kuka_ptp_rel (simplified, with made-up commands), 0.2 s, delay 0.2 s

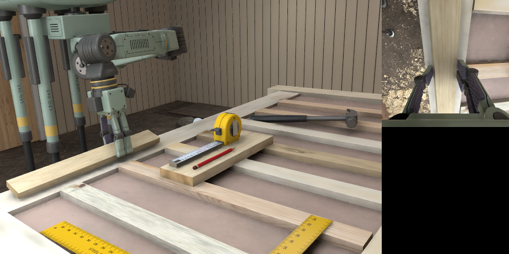R joints -16 101 87 97 -95 -91 10, 696 -282 68, 12 0 -99, 99 0 12, 51. Torso joints 571. Camera 1464 -842 385, -64 71 -28, 75 66 -6

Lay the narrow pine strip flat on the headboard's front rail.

PTP_REL {A1 -0.05, A2 -0.13, A3 0.08, A4 -0.01, A5 0.12, A6 0.06, A7 0.07}
GRIP(36.0)
